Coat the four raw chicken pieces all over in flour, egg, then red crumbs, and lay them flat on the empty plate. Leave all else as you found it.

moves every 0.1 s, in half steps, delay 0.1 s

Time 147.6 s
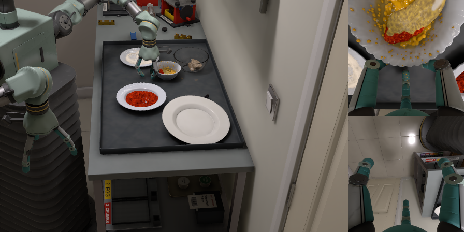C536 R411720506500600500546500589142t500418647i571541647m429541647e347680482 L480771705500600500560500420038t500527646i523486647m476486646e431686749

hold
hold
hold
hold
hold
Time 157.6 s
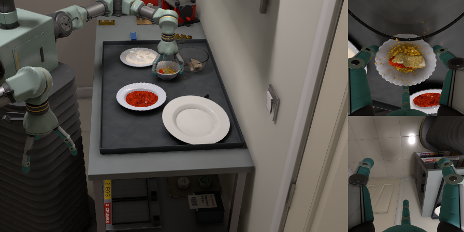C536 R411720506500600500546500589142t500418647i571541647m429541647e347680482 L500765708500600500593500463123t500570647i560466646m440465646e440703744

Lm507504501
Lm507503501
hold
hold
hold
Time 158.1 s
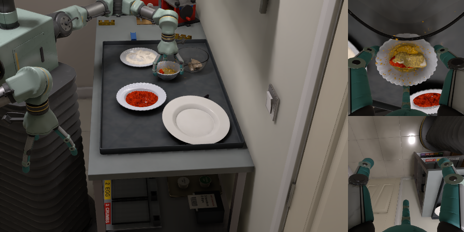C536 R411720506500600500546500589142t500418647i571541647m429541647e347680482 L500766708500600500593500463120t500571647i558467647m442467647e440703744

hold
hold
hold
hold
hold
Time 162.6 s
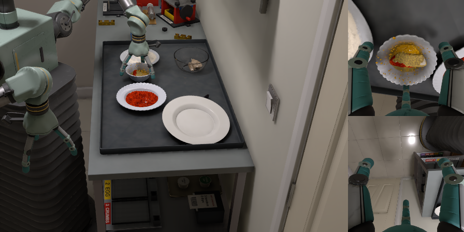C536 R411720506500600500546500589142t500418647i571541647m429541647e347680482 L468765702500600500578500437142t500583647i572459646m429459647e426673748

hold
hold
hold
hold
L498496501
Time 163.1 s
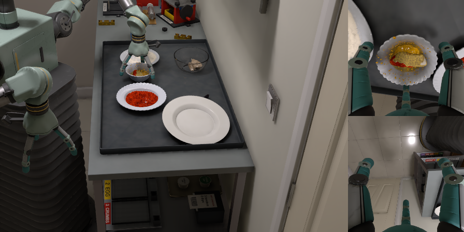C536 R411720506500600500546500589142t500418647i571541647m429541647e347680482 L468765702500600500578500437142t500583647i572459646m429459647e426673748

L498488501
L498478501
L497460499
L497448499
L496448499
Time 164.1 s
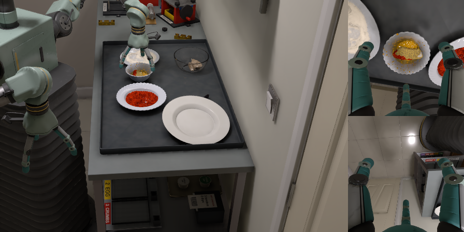C536 R411720506500600500546500589142t500418647i571541647m429541647e347680482 L468755702500600500578500437142t500583647i572459646m429459647e423668748

hold
hold
hold
hold
hold
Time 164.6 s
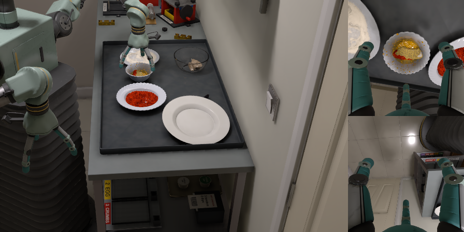C536 R411720506500600500546500589142t500418647i571541647m429541647e347680482 L468755702500600500578500437142t500583647i572459646m429459647e423668748

hold
hold
hold
hold
hold
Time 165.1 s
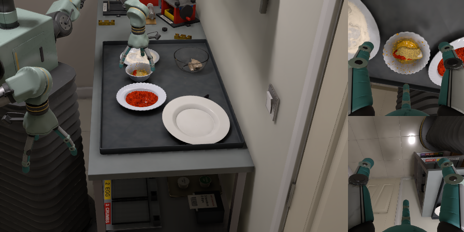C536 R411720506500600500546500589142t500418647i571541647m429541647e347680482 L468755702500600500578500437142t500583647i572459646m429459647e423668748

hold
hold
hold
hold
hold
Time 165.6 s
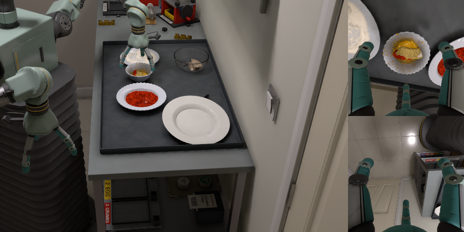C536 R411720506500600500546500589142t500418647i571541647m429541647e347680482 L468755702500600500578500437142t500583647i572459646m429459647e423668748

hold
hold
hold
hold
hold
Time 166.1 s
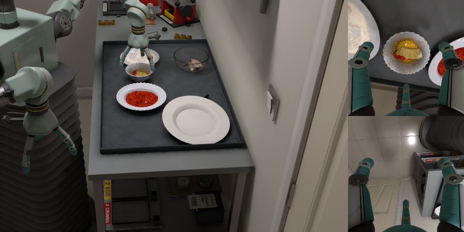C536 R411720506500600500546500589142t500418647i571541647m429541647e347680482 L468755702500600500578500437142t500583647i572459646m429459647e423668748

L501498496500502500500 B500500502
L507498489 B500500506
L513498481500506500500 B500500511
L518498473500508500500 B500500516
L520498466500510500500 B500500519
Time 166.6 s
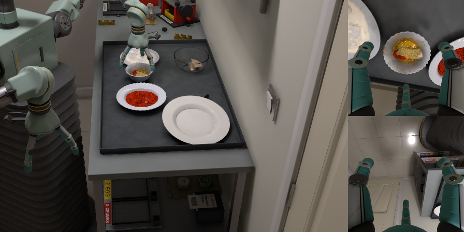C536 R413720507500600500545500589142t500418647i571541647m429541647e350680482 L468755703500600500578500437142t500583647i572459646m429459647e422669749

L523498463500510500500 B500500519
L523496463500508500500 B500500518
L521496468500508500500 B500500516
L514496474 B500500512
L507498483499504498500 B500500507
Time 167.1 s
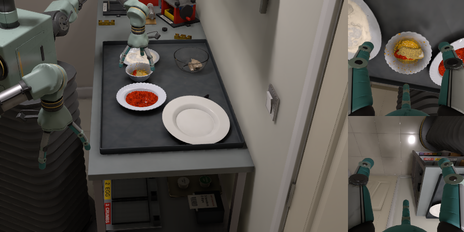C536 R421720511500600500539500592142t500418647i571541647m429541647e359680482 L468755703500600501578501437142t500583647i572459646m429459647e422678753

hold
L499498496
hold
hold
hold
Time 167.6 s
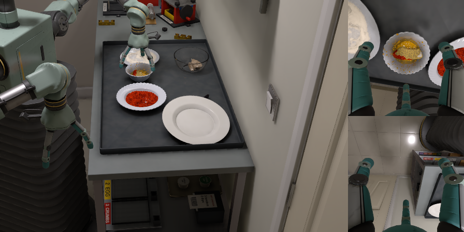C536 R422720512500600500538500593142t500418647i571541647m429541647e361680482 L468755702500600500578500437142t500583647i572459646m429459647e422681753

hold
hold
hold
hold
hold
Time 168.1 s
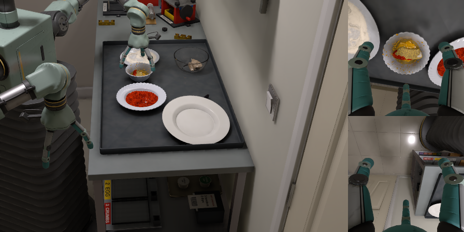C536 R422720512500600500538500593142t500418647i571541647m429541647e361680482 L468755702500600500578500437142t500583647i572459646m429459647e422681753

hold
hold
hold
hold
hold
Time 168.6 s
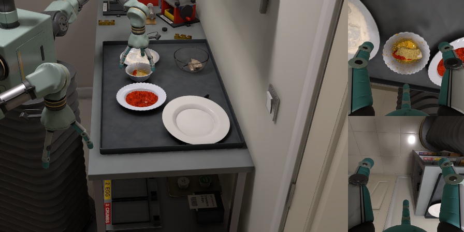C536 R422720512500600500538500593142t500418647i571541647m429541647e361680482 L468755702500600500578500437142t500583647i572459646m429459647e422681753

hold
hold
hold
hold
hold
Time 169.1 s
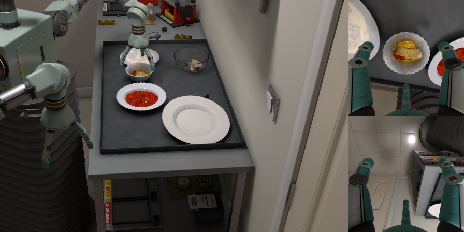C536 R422720512500600500538500593142t500418647i571541647m429541647e361680482 L468755702500600500578500437142t500583647i572459646m429459647e422681753

hold
hold
hold
hold
hold
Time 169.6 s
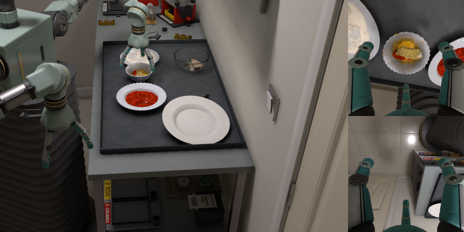C536 R422720512500600500538500593142t500418647i571541647m429541647e361680482 L468755702500600500578500437142t500583647i572459646m429459647e422681753

hold
hold
hold
hold
hold
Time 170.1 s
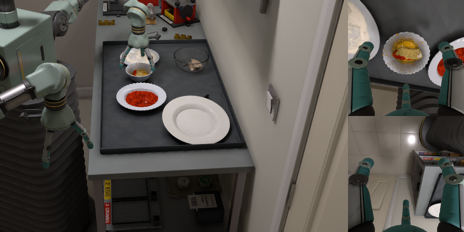C536 R422720512500600500538500593142t500418647i571541647m429541647e361680482 L468755702500600500578500437142t500583647i572459646m429459647e422681753

hold
hold
hold
hold
hold
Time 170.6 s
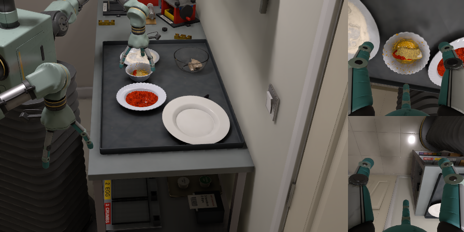C536 R422720512500600500538500593142t500418647i571541647m429541647e361680482 L468755702500600500578500437142t500583647i572459646m429459647e422681753

hold
hold
hold
hold
hold
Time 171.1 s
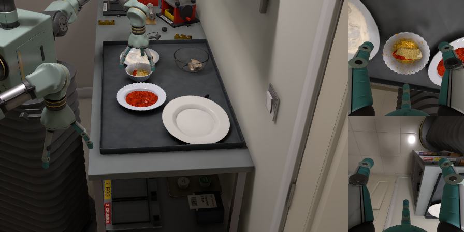C536 R422720512500600500538500593142t500418647i571541647m429541647e361680482 L468755702500600500578500437142t500583647i572459646m429459647e422681753

hold
hold
hold
hold
hold
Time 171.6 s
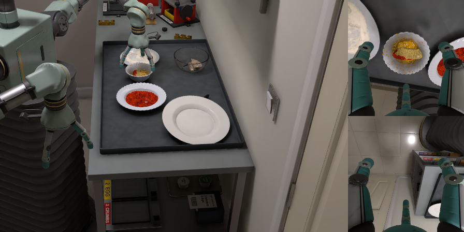C536 R422720512500600500538500593142t500418647i571541647m429541647e361680482 L468755702500600500578500437142t500583647i572459646m429459647e422681753

hold
hold
hold
hold
hold
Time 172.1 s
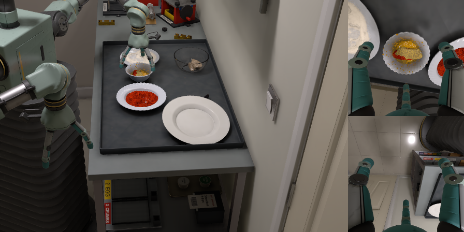C536 R422720512500600500538500593142t500418647i571541647m429541647e361680482 L468755702500600500578500437142t500583647i572459646m429459647e422681753

hold
hold
hold
hold
hold
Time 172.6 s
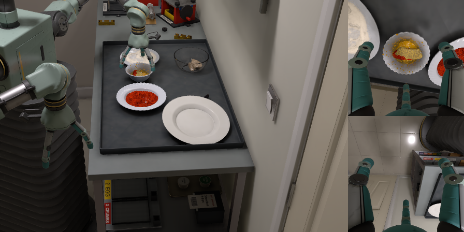C536 R422720512500600500538500593142t500418647i571541647m429541647e361680482 L468755702500600500578500437142t500583647i572459646m429459647e422681753

hold
hold
hold
hold
hold
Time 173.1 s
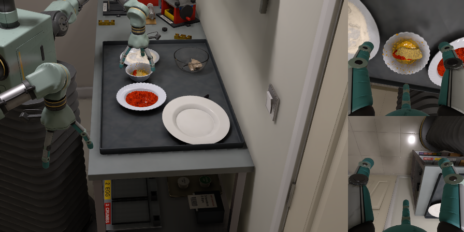C536 R422720512500600500538500593142t500418647i571541647m429541647e361680482 L468755702500600500578500437142t500583647i572459646m429459647e422681753

B498506506
B493518517
B488532530
B483544541
B480552549
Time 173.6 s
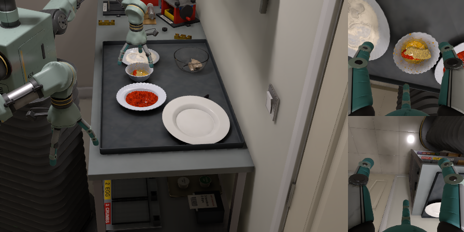C536 R427721519500600501534499594142t500418647i571541647m429541647e367680490 L465755712500600501580500440142t500583647i572459646m429459647e416681763

B478557554
B477558555
B478554552
B481547545
B486537536
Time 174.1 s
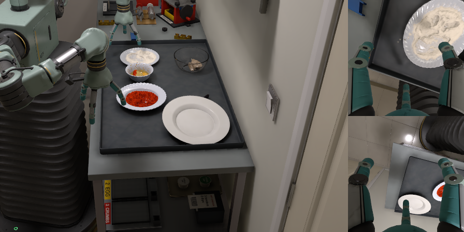C536 R444720569500600500515500599142t500418647i571541647m429541647e391680525 L445756765500600500590500457142t500583647i572459646m429459647e388681803

B491525524
B496511511
hold
hold
hold
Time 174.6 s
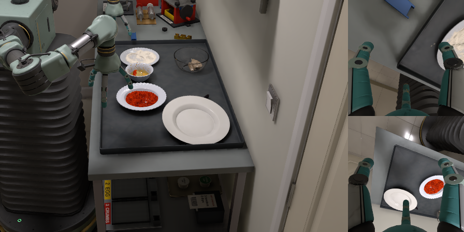C536 R448720588500600500508500600142t500418647i571541647m429541647e399680540 L434756783501600500593500464142t500583647i572459646m429459647e375682817

hold
hold
hold
hold
hold
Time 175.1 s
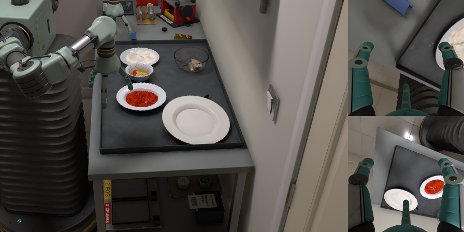C536 R448720587500600500508500600142t500418647i571541647m429541647e399680540 L434755783500600500593500464142t500583647i572459646m429459647e375681817

hold
hold
hold
R495502516500492500500 L507498489500502500500
R494506532500486500500 L515496480500504500500e523576507
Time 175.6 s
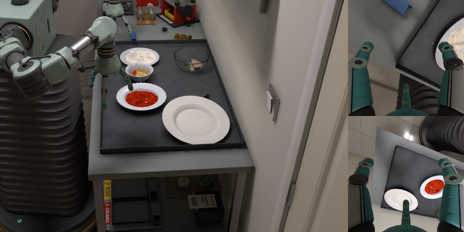C536 R448720587500600500508500600142t500418647i571541647m429541647e399680540 L435755783500600500593500464142t500583647i572459646m429459647e375681817

R493510542500480500500 L521498474e534628508
R496510544500480500500 L522498471500504500500e538644500
R496510544500480500500 L523498469e544630492
R493510542500480500500 L521496470500504500500e551602483
R492508540502480499500 L521494468500504500500
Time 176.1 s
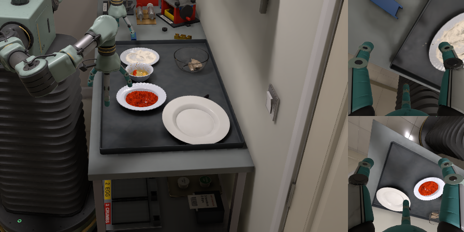C536 R448723594500600500496500600142t500418647i571541647m429541647e403680543 L439755778500600500592500461142t500583647i572459646m429459647e380701818

R493510542502480499500 L523496467500504500500
R492516564502470499500 L535496454500506500500
R489526594500456500500 L554494435500508500500e597544461
R489532618500444500500 L568492418500512500500e615528453
R487536631500438500500 L576492411502514499500e621510447
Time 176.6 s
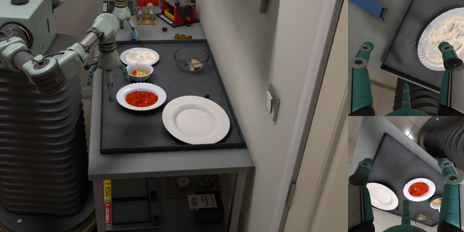C536 R447726606500600500478500598142t500418647i571541647m429541647e410681547 L445755770500600500591500458142t500583647i572459646m429459647e392714813

R488536633500438500500 L577492409502514499500e618492443
R486536633502438499500 L576490407501512497500e611478442
R484536634502438499500 L576490407499512498500e604472440
R484536634502436499500 L576490407499512498500e602474432
R484536634502436499500 L576492407500512500500
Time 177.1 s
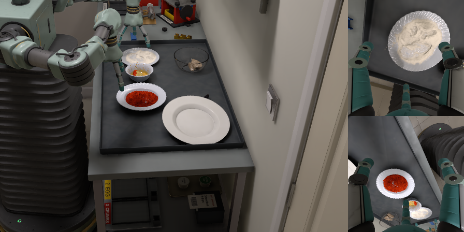C536 R445733632500600500439500580142t500418647i571541647m429541647e429683565 L461754752500600501587500450142t500583647i572459646m429459647e415713802

R486536633502436499500 L576492407500514500500e593484420
R486536633502438499500 L577492409499514498500e586482418
R486536633502438499500 L577492409499514498500
R484536634502438499500 L576492407499512498500
R484536634500438500500 L576492407499512498500
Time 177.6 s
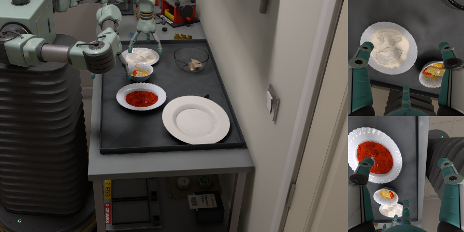C536 R443741660500600500411500546142t500418647i571541647m429541647e442686590 L477753734500600500582500443142t500583647i572459646m429459647e433709787

R486536633500438500500 L574492408499512498500
R485536632502438499500 L573492410499512498500
R488538620502442499500 L562496422500510500500
R486542604502450499500 L547502440500508500500
R491546573502464499500 L527518461
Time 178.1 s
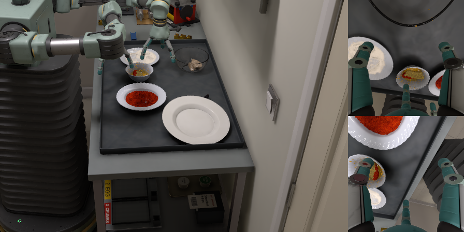C536 R441749687500600500400500504142t500418647i571541647m429541647e447688617 L492752716500600500577500436142t500583647i572459646m429459647e446706768

R493548542 L512530479
R495536516 L503530491
hold
R497506499
L497500499
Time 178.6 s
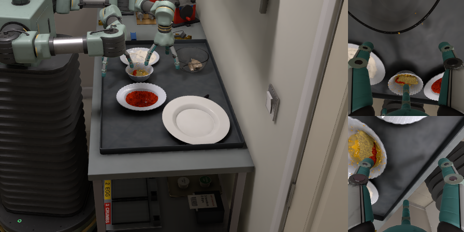C536 R440757696500600500401500488142t500418647i571541647m429541647e447693627 L496757711499600500576500434142t500583647i572459646m429459647e448708762

hold
hold
hold
hold
R497496497
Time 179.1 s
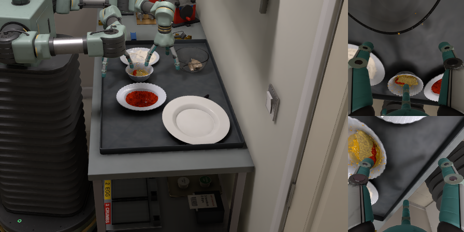C536 R440758696500600500401500488142t500418647i571541647m429541647e447693627 L496758711500600500576500434142t500583647i572459646m429459647e448708762

hold
hold
R497496497
hold
hold
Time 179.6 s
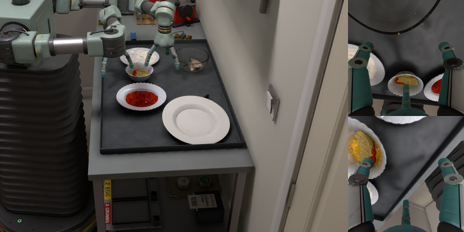C536 R440757696500600500401500489142t500418647i571541647m429541647e447693627 L496758711500600500576500434142t500583647i572459646m429459647e448708762

hold
hold
hold
hold
hold
